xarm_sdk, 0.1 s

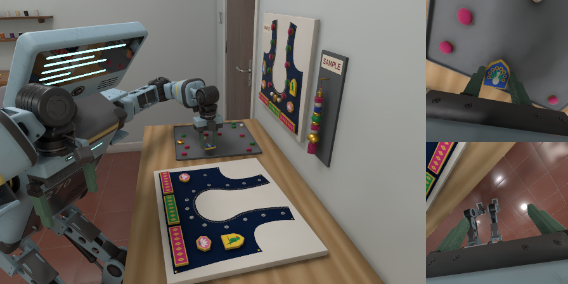R 357 -213 219, 0 0 -100, 0 -100 0, 110. L 384 464 43, 0 0 -100, 72 69 0, 45. Base. Camera 811 -576 590, -33 84 -43, 93 36 -1
right.set_servo_cartesian([357.4, -213.0, 218.8, 180.0, 0.0, 0.0])
right.set_gripper_position(850)
left.set_servo_cartesian([384.4, 463.7, 43.4, 180.0, 0.0, 133.7])
left.set_gripper_position(345)
base.move(0.0, 0.0, 0.0)

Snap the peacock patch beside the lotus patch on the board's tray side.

right.set_servo_cartesian([357.6, -213.1, 218.5, 180.0, 0.0, 0.0])
left.set_servo_cartesian([391.7, 445.9, 66.4, 180.0, 0.0, 120.2])
left.set_gripper_position(270)
base.move(-0.1, 0.0, 0.0)
